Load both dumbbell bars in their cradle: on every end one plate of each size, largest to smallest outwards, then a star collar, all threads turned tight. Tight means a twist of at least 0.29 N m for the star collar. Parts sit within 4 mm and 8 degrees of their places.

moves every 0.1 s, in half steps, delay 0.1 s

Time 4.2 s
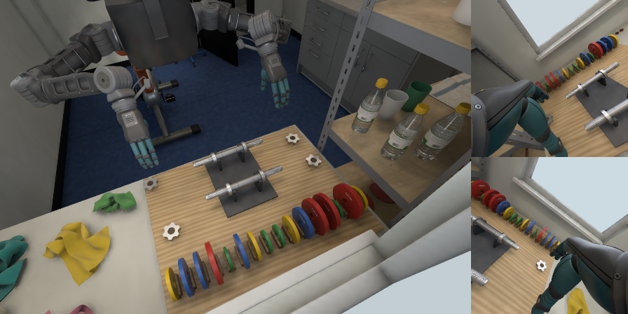C551 R421630368499600500540501408096t515488623i521606624m504606625r487607622e325598414 L523623421500600500459500591096t515512623i521394624m504394625r487393622e541610523

hold
R500496500 L500496500
R500486500e500486500 L500486500e500486500
R500470500e500470500 L500470500e500470500
R501456498e500456500 L500456500e500458500
R500448500e501454498 L500448500e499454497
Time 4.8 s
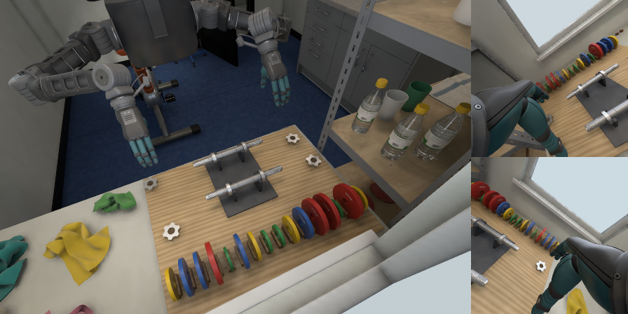C551 R421627368499600500540501408096t515488623i521606624m504606625r487607622e325595414 L523620421500600500459500591096t515512623i521394624m504394625r487393622e541607523

R500448500e500454500 L500448500e499454497
R500450500e500452500 L500450500e499452497
R500454500e500454500 L500454500e500454500
R500456500e500456500 L500456500e500454500
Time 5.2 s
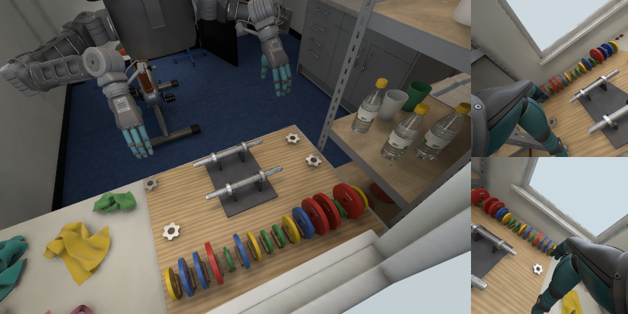C551 R421618368499600500540500408096t515488623i521606624m504606625r487607622e325586414 L523610421500600500459500591096t515512623i521394624m504394625r487393622e541598522

R500456500e500456500 L500456500e500454500
R500454500e500454500 L500454500e500454500
R500454500e500454500 L500454500e500454500
R500456500e500454500 L500456500e500456500
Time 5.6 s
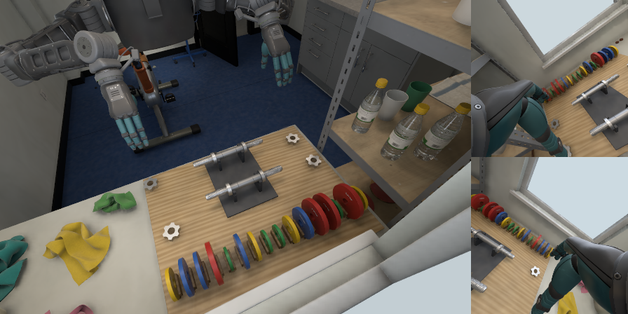C551 R421607368499600500540500408096t515488623i521606624m504606625r487607622e325576414 L523600421500600500459500591096t515512623i521394624m504394625r487393622e541588522

R500458500e500456500 L500458500e500456500
R498464499e499460502 L500464500e501458503
R498474499e497466501 L500474500e500466504
L500490500e499484502
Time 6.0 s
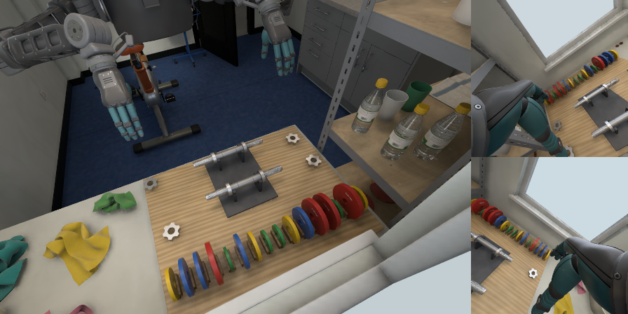C551 R421599368499600500540500408096t515488623i521606624m504606625r487607622e325567414 L523591421500600500459500591096t515512623i521394624m504394625r487393622e541579522

Le500496500
hold
hold
hold
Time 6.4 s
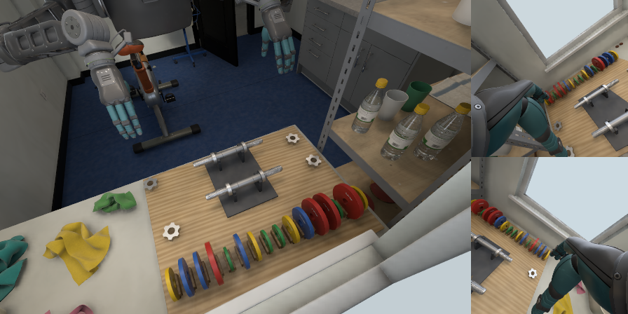C551 R421598368499600500540501408096t515488623i521606624m504606625r487607622e325566414 L523590421500600500459500591096t515512623i521394624m504394625r487393622e541577523

B501500500
B507500499
B518500497
B532500494
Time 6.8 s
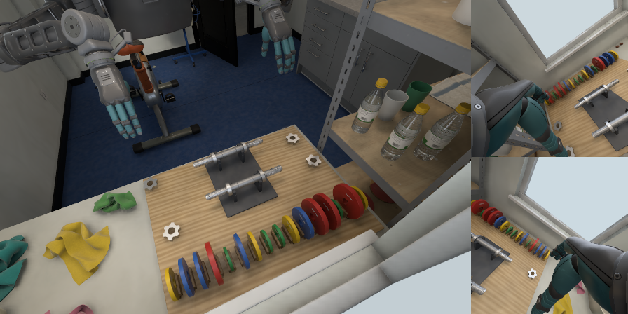C551 R421598367499600500540501408096t515488623i521606624m504606625r487607622e325565413 L523590421500600500459500591096t515512623i521394624m504394625r487393622e541577522

B545500492
B555500491
B562500490
B566500489
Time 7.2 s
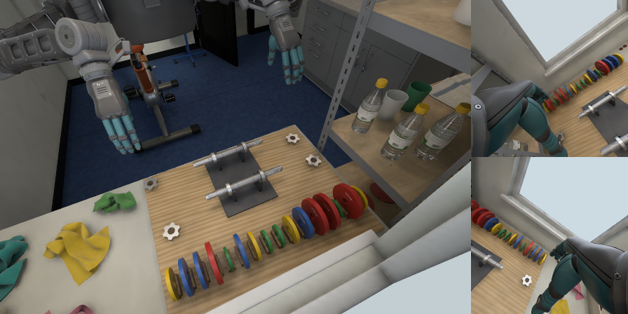C551 R425598352499600500538500407096t515488623i521606624m504606625r487607622e329565400 L527590403500600500461500592096t515512623i521394624m504394625r487393622e548577504

B569501488
B569502488
B566502489
B560502490
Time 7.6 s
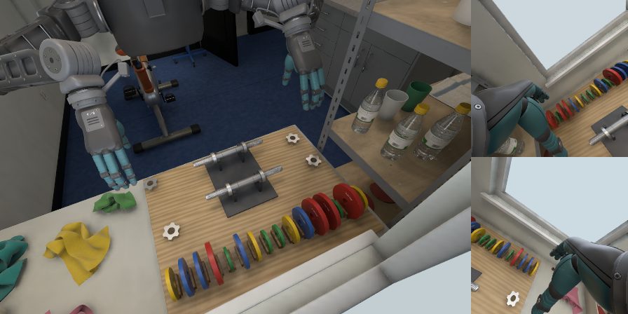C551 R430597326499600500535500406096t515488623i521606624m504606625r487607622e337565377 L534590373500600500464500593096t515512623i521394624m504394625r487393622e558577474

B551503491
B541503492
B530502495
B517501497
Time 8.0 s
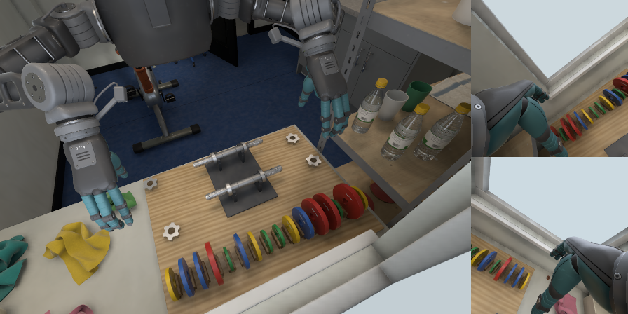C551 R435597305499600500532500405096t515488623i521606624m504606625r487607622e342565359 L540590350501600500467500594096t515512623i521394624m504394625r487393622e566577450

hold
R500502504
hold
hold
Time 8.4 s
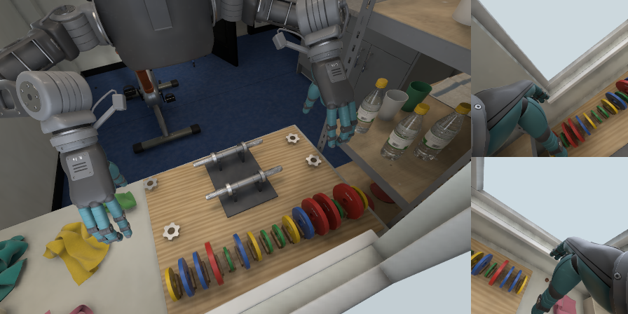C551 R435597302499600500532501405096t515488623i521606624m504606625r487607622e344565356 L541590346500600500467500594096t515512623i521394624m504394625r487393622e568577446

hold
hold
hold
R502500501
R504504504504500497500
